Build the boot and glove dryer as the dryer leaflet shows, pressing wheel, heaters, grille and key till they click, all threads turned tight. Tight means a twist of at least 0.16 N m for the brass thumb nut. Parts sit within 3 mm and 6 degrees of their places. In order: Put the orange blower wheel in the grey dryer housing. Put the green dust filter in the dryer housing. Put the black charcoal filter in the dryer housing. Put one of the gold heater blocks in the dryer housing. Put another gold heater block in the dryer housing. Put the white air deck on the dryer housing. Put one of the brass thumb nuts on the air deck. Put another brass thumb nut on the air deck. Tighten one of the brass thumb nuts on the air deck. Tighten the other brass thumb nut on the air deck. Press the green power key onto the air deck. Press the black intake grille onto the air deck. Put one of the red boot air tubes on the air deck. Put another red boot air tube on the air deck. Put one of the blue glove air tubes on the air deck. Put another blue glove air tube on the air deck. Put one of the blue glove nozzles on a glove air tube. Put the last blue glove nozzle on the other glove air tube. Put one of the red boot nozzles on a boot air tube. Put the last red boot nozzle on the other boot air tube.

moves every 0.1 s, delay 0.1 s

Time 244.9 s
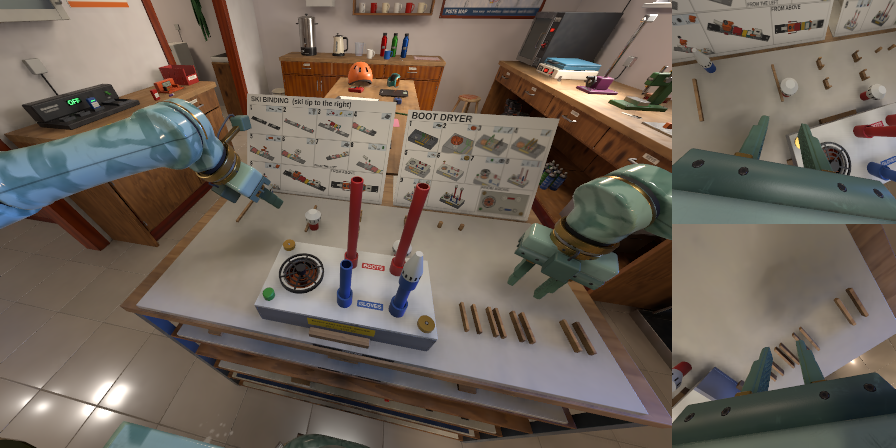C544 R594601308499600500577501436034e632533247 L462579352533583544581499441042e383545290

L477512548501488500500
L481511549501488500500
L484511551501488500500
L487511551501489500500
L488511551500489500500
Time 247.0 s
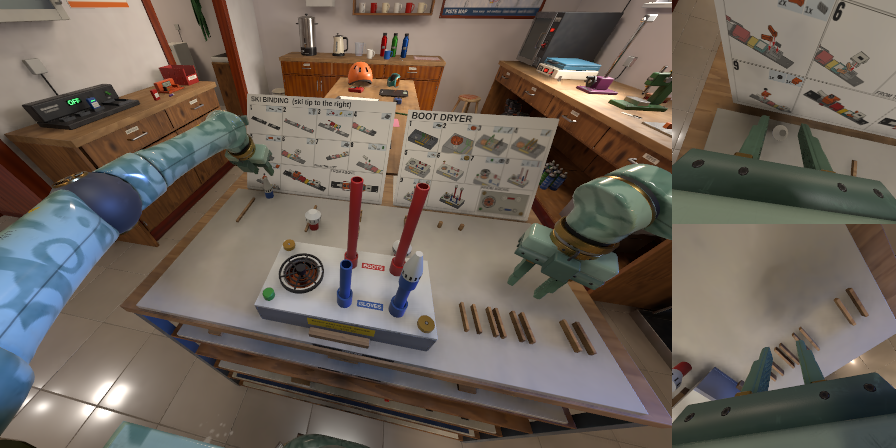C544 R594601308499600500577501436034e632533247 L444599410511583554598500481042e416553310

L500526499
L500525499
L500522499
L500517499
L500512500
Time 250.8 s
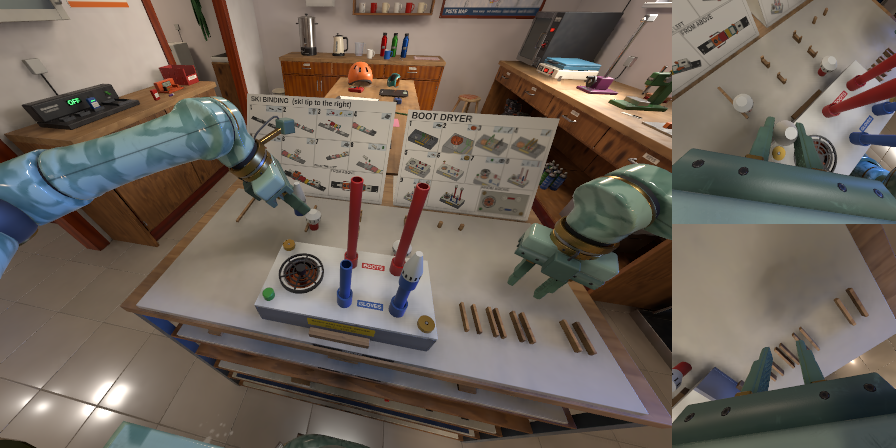C544 R594601308499600500577501436034e632533247 L487575337552583519533501405027e393545299

L526477455500519499500
L526477455500519500500
L526478455499519500500
L525479455499519500500
L522486460500517499500
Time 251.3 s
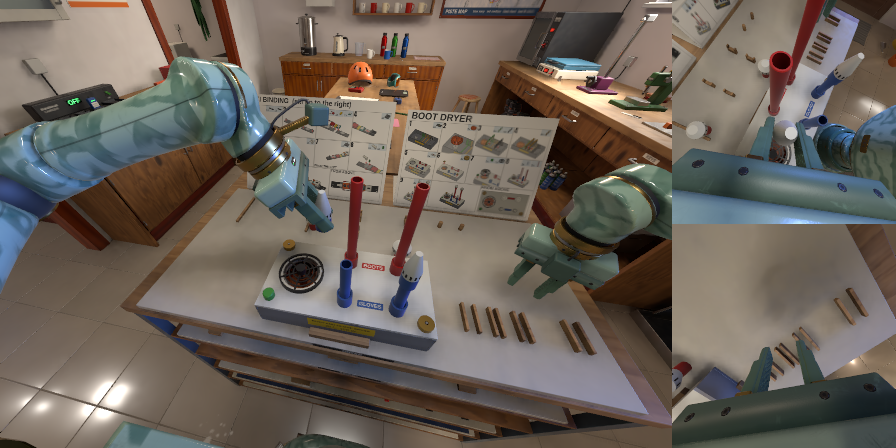C544 R594601308499600500577501436034e632533247 L501563312555584499498500400027e402538305

L517499468500513499500
L511509480499508500500
L505513492
L501510498
L499504499
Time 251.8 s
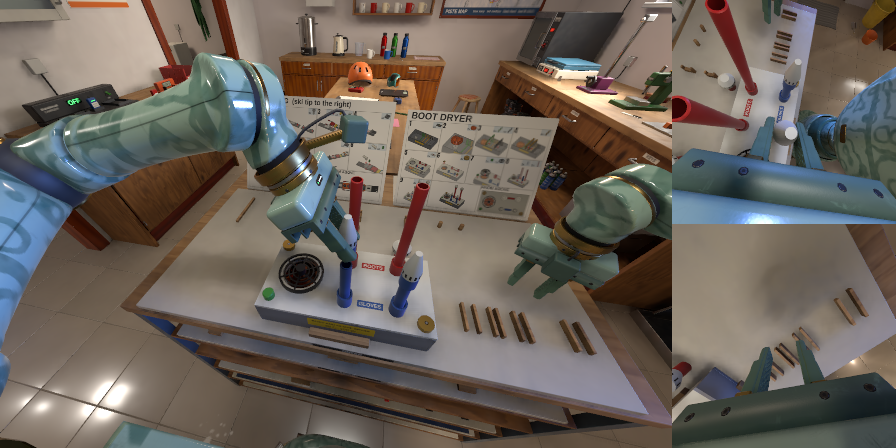C544 R594601308499600500577501436034e632533247 L507566300554583489481500402027e407540308

L499500500501500500500
hold
hold
L500501499
L500503499
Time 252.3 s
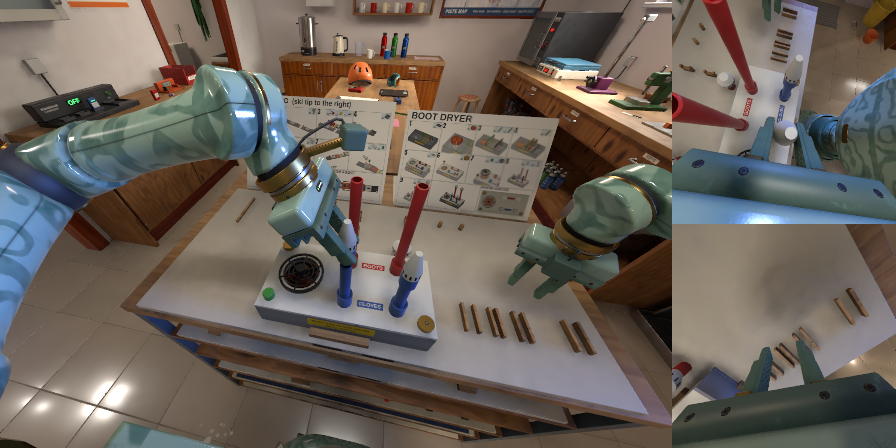C544 R594601308499600500577501436034e632533247 L507566301554584490481501402027e407540308

L501505499
L501505499
L500505499
L500505499
L500505499500500499500
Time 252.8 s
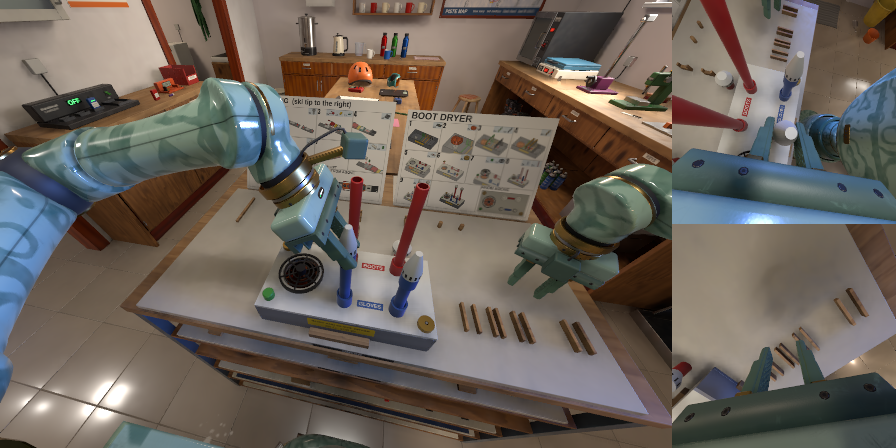C544 R594601308499600500577501436034e632533247 L507569300554584490481501402027e407542308

L500505500
L500505500
L500506500
L500506499
L500505499
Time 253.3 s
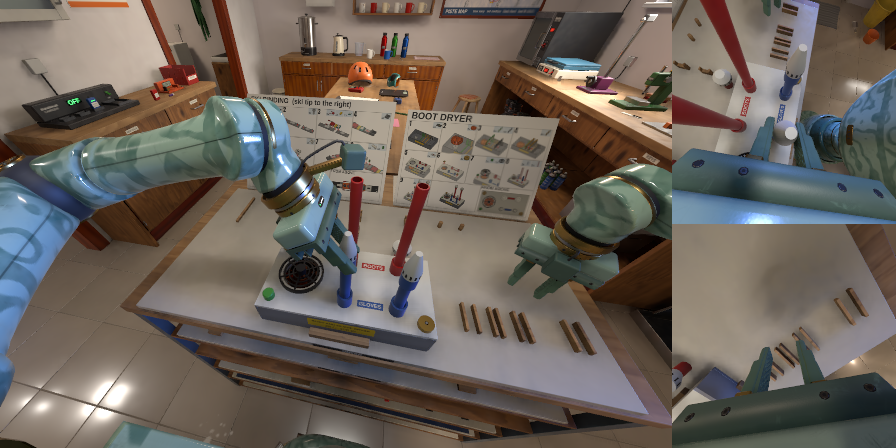C544 R594601308499600500577501436034e632533247 L508572300555583490481501402027e407545307

L499505500
L499505500
L500505499
L500505499
L500505499
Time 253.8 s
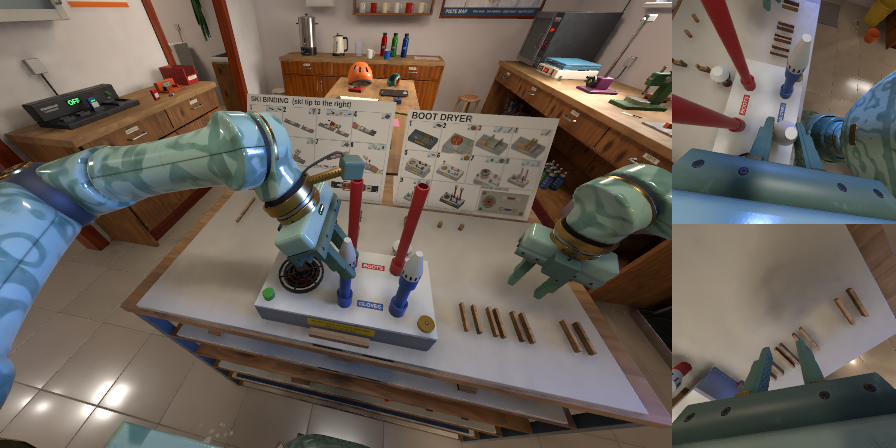C544 R594601308499600500577501436034e632533247 L508575300555583490481501402027e407547307

L500505500
L500504500
hold
L500500500
hold
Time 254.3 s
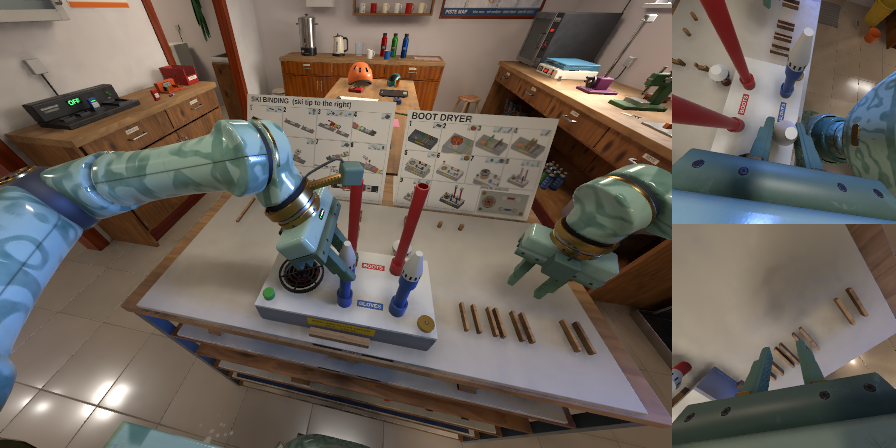C544 R594601308499600500577501436034e632533247 L508577301555583490481501402027e406548307

hold
hold
hold
hold
R498499506500500500526 L500499499500500500515
R495498514499500501500
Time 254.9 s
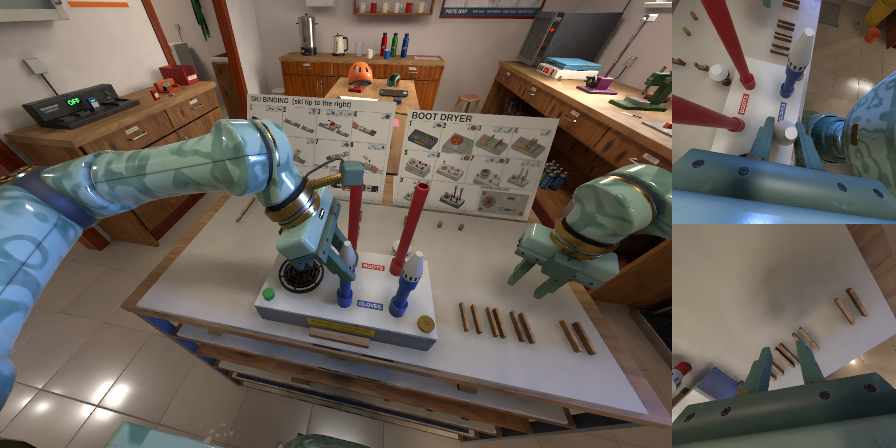C544 R594601310499600500577501436055e631533248 L508576300555583490481501402040e406548307

R492498523498500502500 L500499500
R490498530498500502500
R486497537497500502500
R482496542497500503500 L499499500
R476496541497500503500 L496495500
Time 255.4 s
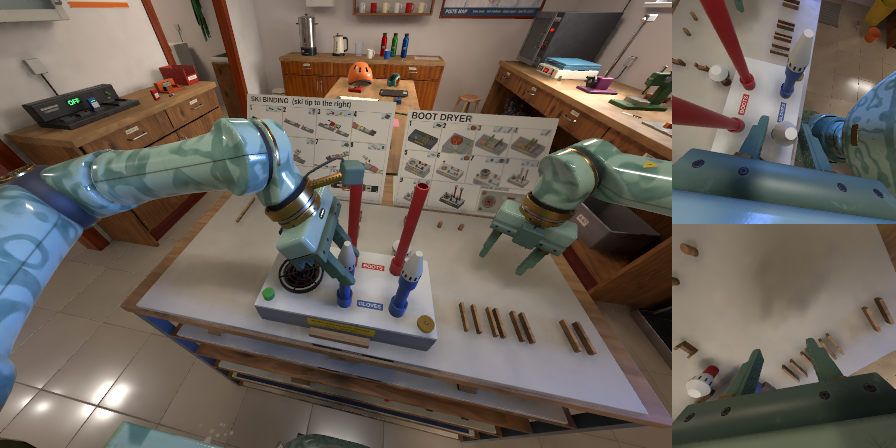C544 R587600327495600495577500436060e621532266 L508576300555583490481501402042e406547307

R471496537496500503500 L492488501
R464495529496500503500 L487480501
R458495522497500503500 L483474503
R454495513497501503500 L480472507500496500500
R451496505497501503500 L478475512500491501500
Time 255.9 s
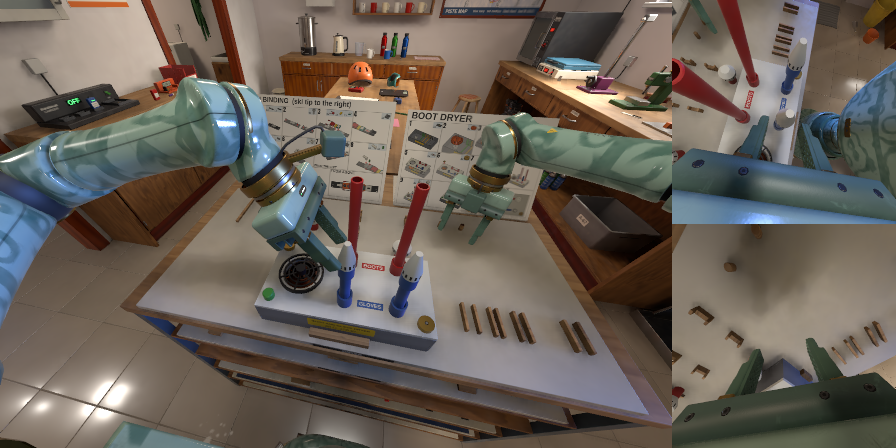C544 R566597342489599487576500435060e601533283 L500565303555583492484501401042e400540304

R452497499497500503500 L476492520500484501500
R455497495497500503500 L474509527500478501500
R462499495498500502500 L472518530500476501500
R472502495498500502500 L472520530500475501500
R483506496 L472520529500475501500
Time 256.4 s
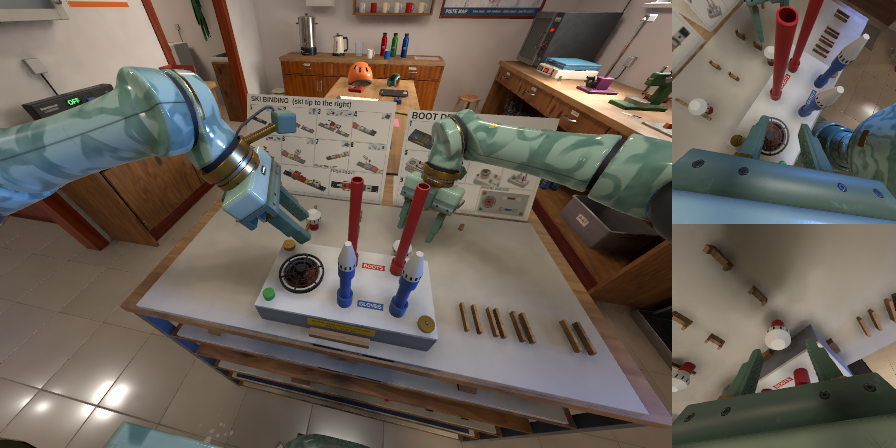C544 R544597340485597482576500435060e590535289 L485569317553584513524500403042e388541294

R492508498 L471519529500475501500
R497505499 L471519529499475501500
R500501500 L471520529499475501500
R501500500 L470520529500475501500
L470519529500475501500
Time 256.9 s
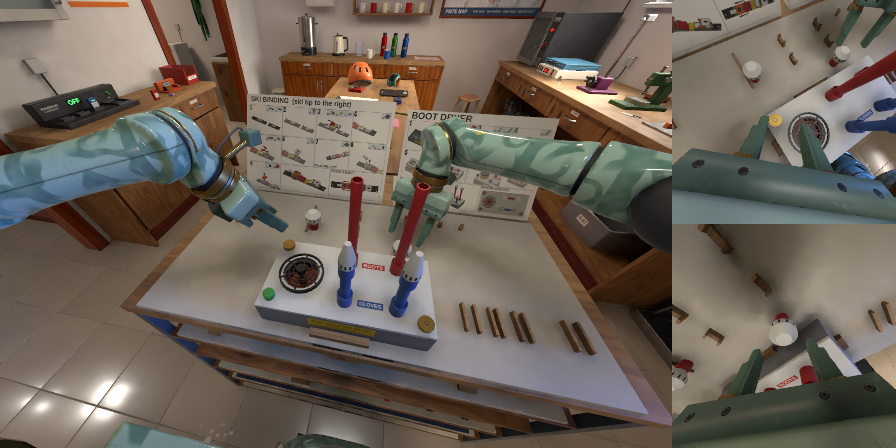C544 R542599340484597482576500435060e589536289 L469580334540585534566499425042e381544287

L470519529500475501500
L470519529499475501500
L470520528499476501500
L471520526500476501500
L475519523500478501500
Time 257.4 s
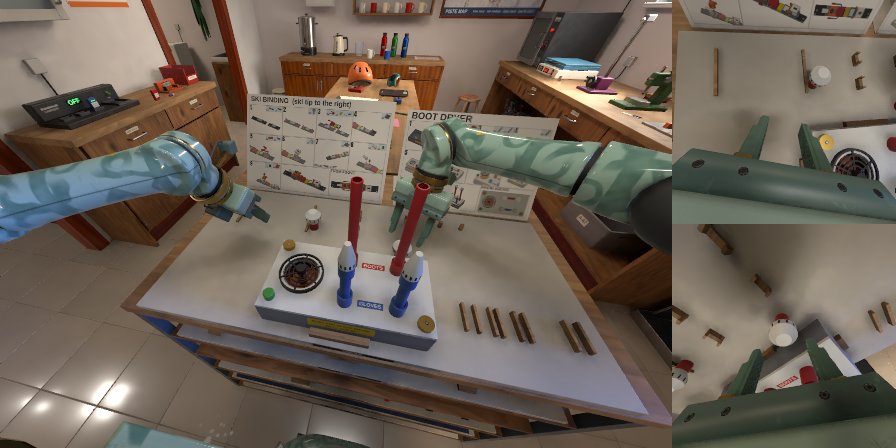C544 R542600340484597482576500435060e589536289 L452591350520586547593499464042e380547285

L479518519499482501500
L487516512500489501500
L495512504500496500500
L499507500500499500500
hold
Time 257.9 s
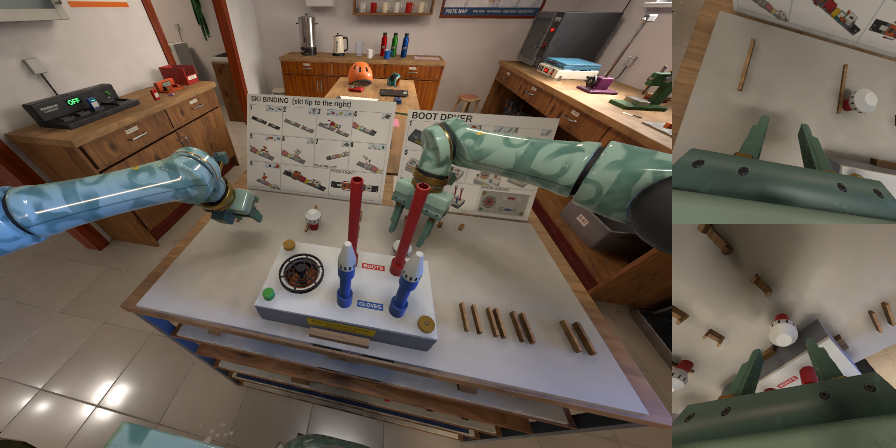C544 R542600340484597482576500435060e589536289 L446599356510587549598499481042e381550287

hold
hold
R499505498
R499512497
R500518498
R500521499
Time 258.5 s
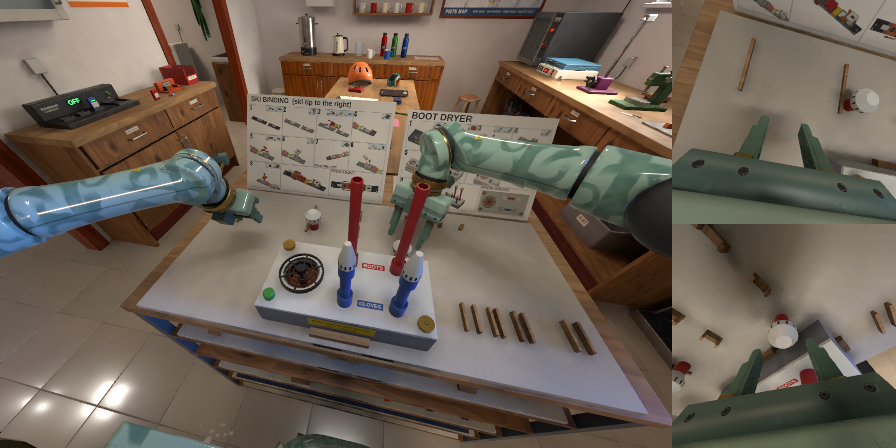C544 R541603339484597481576500435060e589539290 L446599356510587549598499481042e381550287

R500519499
R500514500
R500511500
R501508500
R501504500
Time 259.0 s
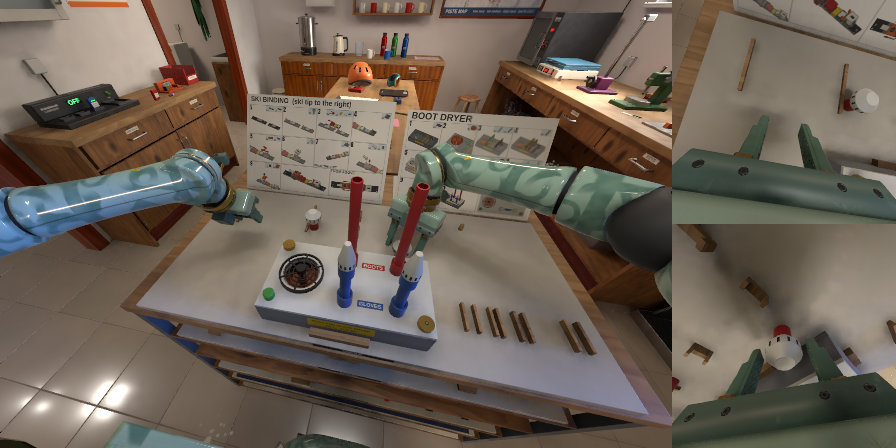C544 R542613339484597481576500435060e588544290 L446599356510587549598499481042e381550287

R500501499
hold
hold
R500500500500500500460
R500500500500500500460
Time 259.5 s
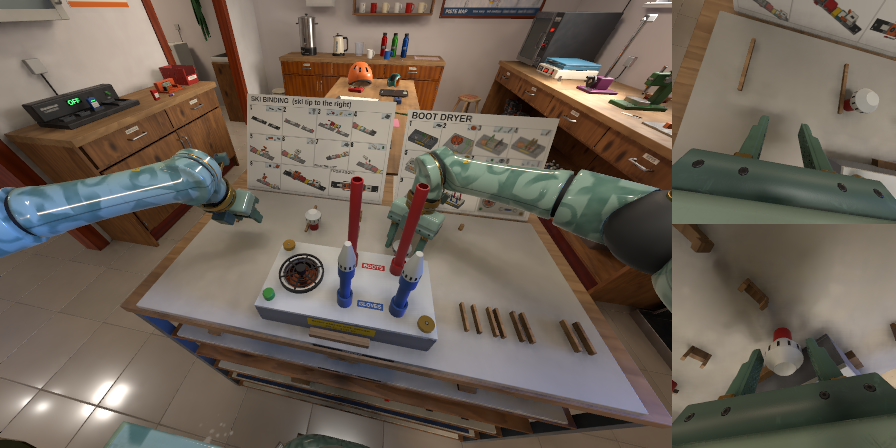C544 R542613339484597482576500435060e588544290 L446599356510587549598499481042e381550287

R500499499500500500460
R500499499500500500490
R500499500500500500490
R500500500500500500490
hold
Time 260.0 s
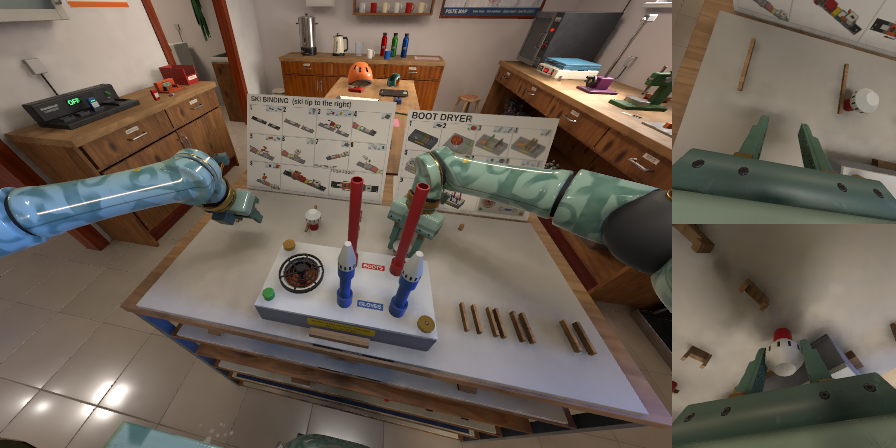C544 R542613339484597481576500435044e588544290 L446599356510587549598499481042e381550287

R500499499
R500498499
R500492500
R500484499
R500474499
R500465499
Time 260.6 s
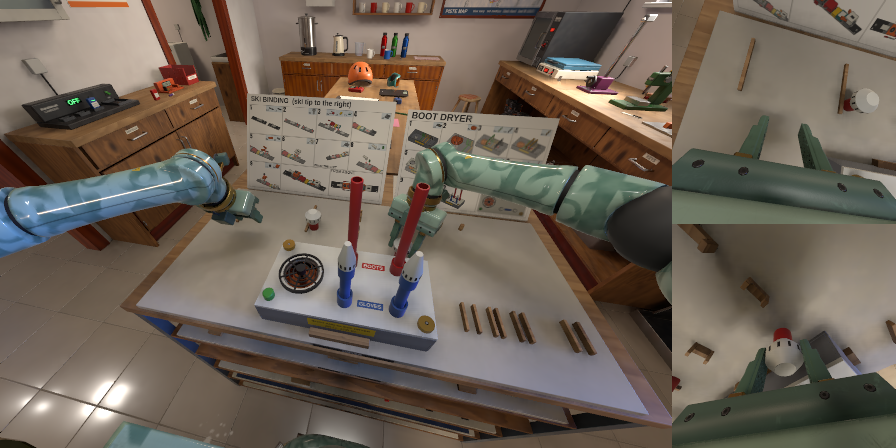C544 R542608339484597482576500435044e589540289 L446599356510587549598499481042e381550287

R500456499
R500450499
R499448499
R500447500
R500447500499500500500
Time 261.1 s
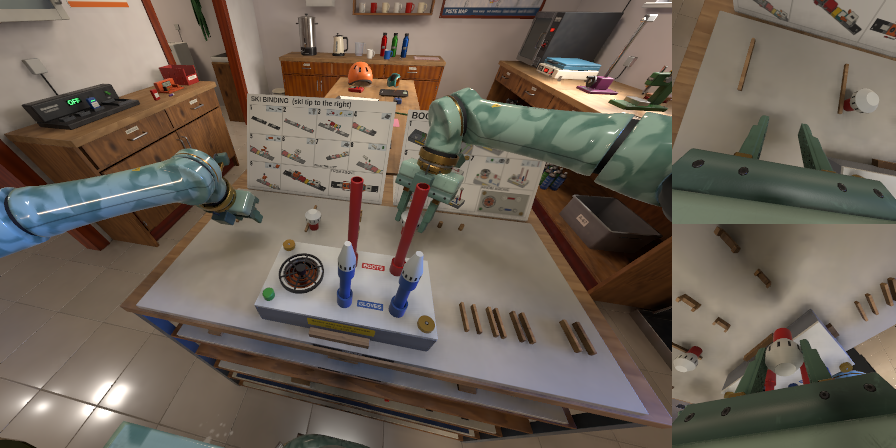C544 R542579339484597482576500435044e589524288 L446599356510587549598499481042e381550287

R500448499
R500448499
R499447498
R497449493
R494452485
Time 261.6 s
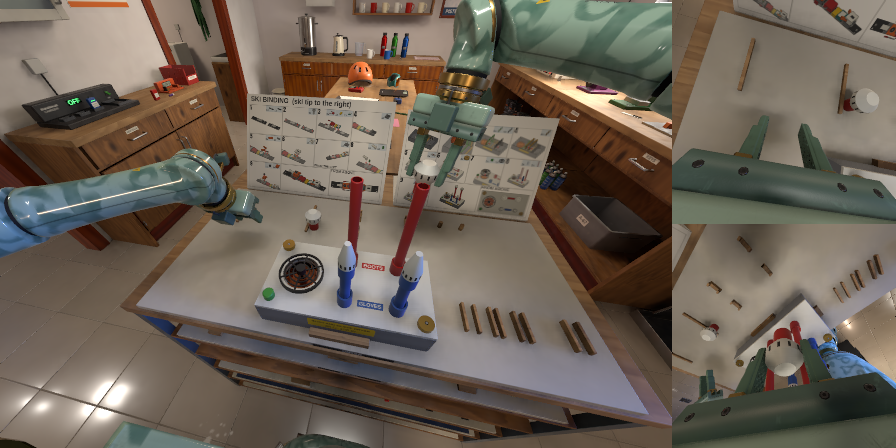C544 R541553338484597481576500435044e583508284 L446599356510587549598499481042e381550287

R489460474
R486470465
R487481465
R488490470
R492500481
